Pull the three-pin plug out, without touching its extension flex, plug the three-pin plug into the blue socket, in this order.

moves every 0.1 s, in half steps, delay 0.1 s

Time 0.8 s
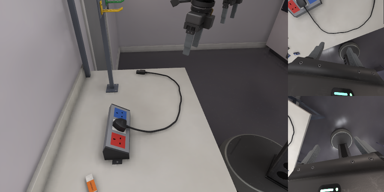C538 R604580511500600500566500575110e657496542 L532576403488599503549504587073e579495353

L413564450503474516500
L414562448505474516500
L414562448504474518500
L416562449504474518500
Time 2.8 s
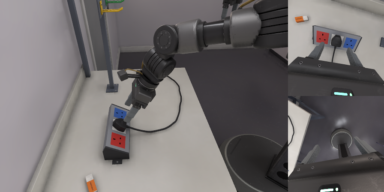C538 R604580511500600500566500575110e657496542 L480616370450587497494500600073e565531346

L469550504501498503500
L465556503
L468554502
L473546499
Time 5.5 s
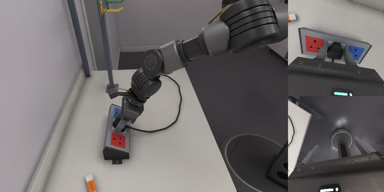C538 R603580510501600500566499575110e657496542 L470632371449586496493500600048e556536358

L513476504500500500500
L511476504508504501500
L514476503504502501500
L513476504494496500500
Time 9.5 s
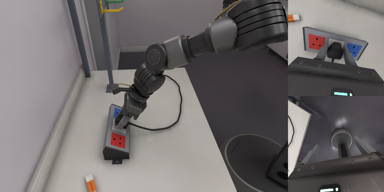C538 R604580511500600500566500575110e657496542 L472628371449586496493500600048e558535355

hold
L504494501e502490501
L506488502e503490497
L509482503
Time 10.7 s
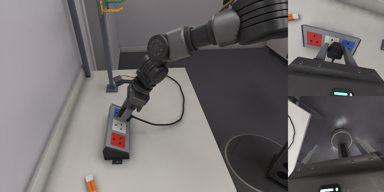C538 R604580511500600500566500575110e657496542 L475623378449586497493500600048e557531357

L492506554
L492508542
L492510525
L494508511
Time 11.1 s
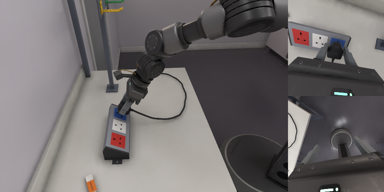C538 R604580511500600500566500575110e657496542 L473625387450586497493500600048e554530365

hold
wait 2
L502498501
hold
L502498501
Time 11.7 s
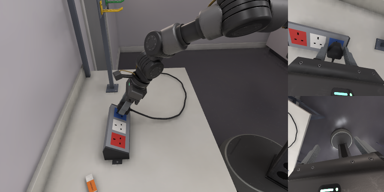C538 R604580511500600500566500575110e657496542 L473626387449586497493500600048e553530365

hold
L502498501
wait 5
L500500500
L497502501
L496506501
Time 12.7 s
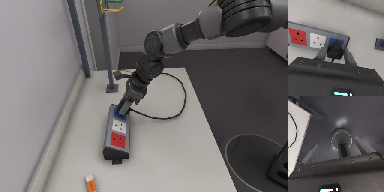C538 R604580511500600500566500575110e657496542 L473626387449586497493500600048e553530365

L494508500
L494510498
L494508500
L497506501
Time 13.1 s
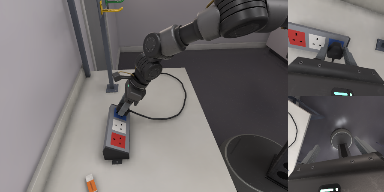C538 R604580511500600500566500575110e657496542 L471628387450586497493500600048e552532367

hold
hold
L497506501
L494512500
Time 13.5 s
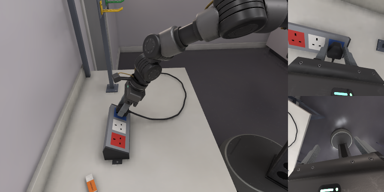C538 R604580511500600500566500575110e657496542 L471628387449586497493500600048e552532367

L490516499
L490518499
L488520498
L488522498
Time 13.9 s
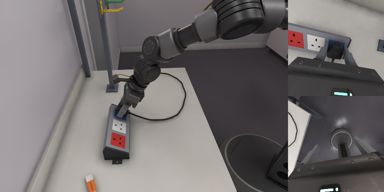C538 R605580511500600500566500575110e657496542 L470630387449586497493500600048e551534369

L488522498
L486522497
hold
hold
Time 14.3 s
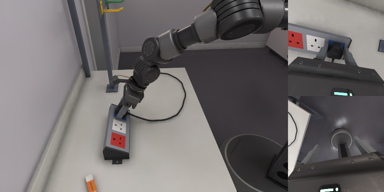C538 R605580511500600500566500575110e657496542 L470631387450586497493500600048e550534370

hold
L489522496497498501500
L487522496496498501500
L487522496502500501500
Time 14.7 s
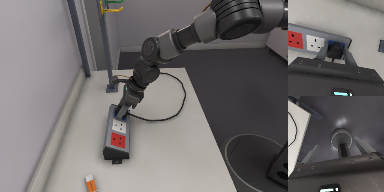C538 R605580511500600500566500575110e657496542 L470631387449586495493501600048e550534371

L487522496508504501500
L487522496502502501500
L487522496494496500500
L487522496497498501500
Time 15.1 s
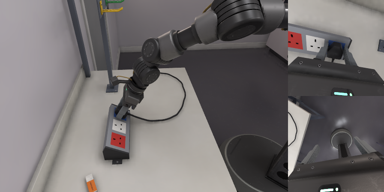C538 R605579511500600500566500575110e657496542 L470631387450586496493500600048e550535371

L487522496506504500500
L487522496504502501500
L487522496494496500500
L486522497497498501500
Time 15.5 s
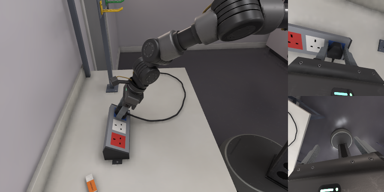C538 R605579511500600500566500575110e657496542 L469631387450586497493500600048e550535371

L487522496506504500500
L487522496502502501500
L489522496494496500500
L487522496497498501500
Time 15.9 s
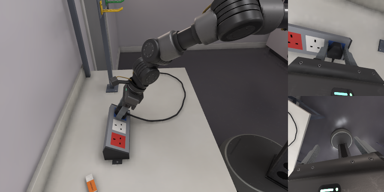C538 R605579511500600500566500575110e657496542 L469631387450586496493500600048e550535371

L487522496506504500500
L487522496502502501500
L487522496494496500500
L487522496497498501500
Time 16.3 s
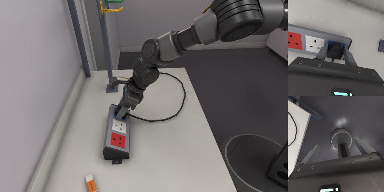C538 R605579511500600500566500575110e657496542 L469631387450586496493500600048e550535371

L487522496506504500500
L487522496502502501500
L489522496494496500500
L487524496497498501500
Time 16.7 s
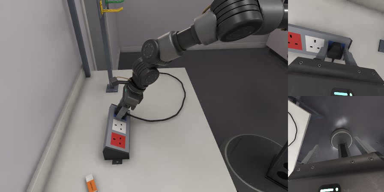C538 R605579511500600500566500575110e657496542 L469632387450586496493500600048e550535371

L487524496506504500500
L487524496502502501500
L487524496494496500500
L487524496497498501500
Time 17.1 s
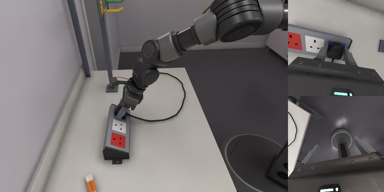C538 R605579511500600500566500575110e657496542 L469632387449586496493500600048e550535371

L487524496506504500500
L487524496502502501500
L487524496494496500500
L487524496498498499500e494504517
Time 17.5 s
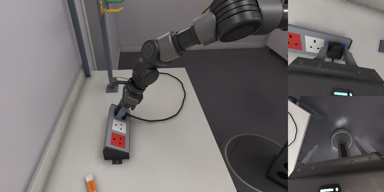C538 R605579511500600500566500575110e657496542 L469632387449586496493500600048e550536371

L487524496506504500500
L489524496504502501500
L487524496500500500500
L486526497
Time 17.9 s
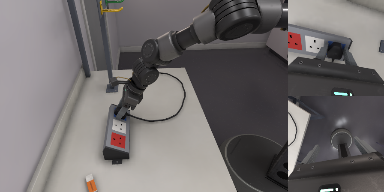C538 R605579511500600500566500575110e657496542 L469632387449586497493500600048e550535371

L484528497
Le493510515
hold
L485528495
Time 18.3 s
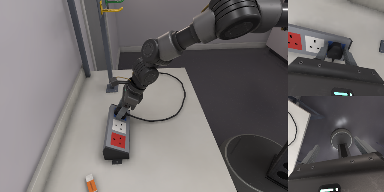C538 R605579511499600500566500575110e657496542 L469632387450586497493500600048e549535373

hold
hold
L491520497
L496510499
L499502502
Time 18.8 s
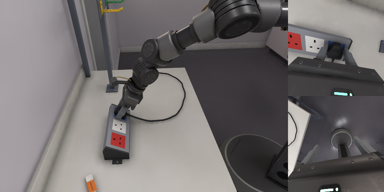C538 R605580511500600500566500575110e657496542 L469632387450586497493500600048e550534372

L501496503
L503494503
hold
hold
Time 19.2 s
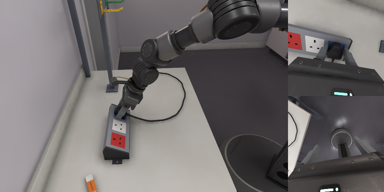C538 R604580511500600500566500575110e657496542 L469632387450586497493500600048e550533371

L502496501
hold
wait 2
L502498501
hold
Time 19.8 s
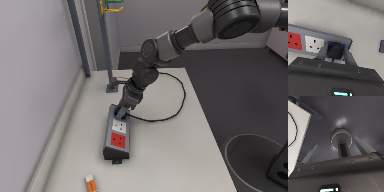C538 R604580511500600500566500575110e657496542 L469632387450586497493500600048e550533371

hold
hold
L502498501500500500518
hold
hold
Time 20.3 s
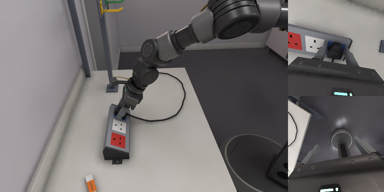C538 R604580511500600500566500575110e657496542 L469632387450586497493500600066e550533371

hold
hold
L506490500
L516470501
L530448504
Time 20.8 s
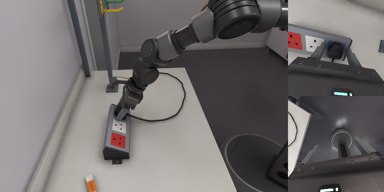C538 R604580511500600500566500575110e657496542 L470631387450586497493500600066e551531369

L540432505
L543428504
L539434503
L531450502
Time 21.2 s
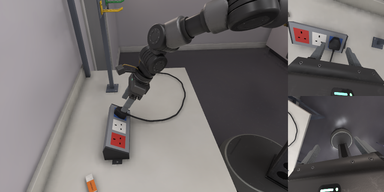C538 R604580511500600500566500575110e657496542 L477617388449586497494499600066e558524360

L521464501
L513478500
hold
hold
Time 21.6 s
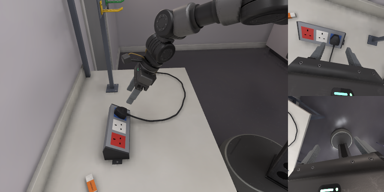C538 R604580511500600500566500575110e657496542 L481611388450586497493500600066e560521357

L500500500
hold
hold
hold
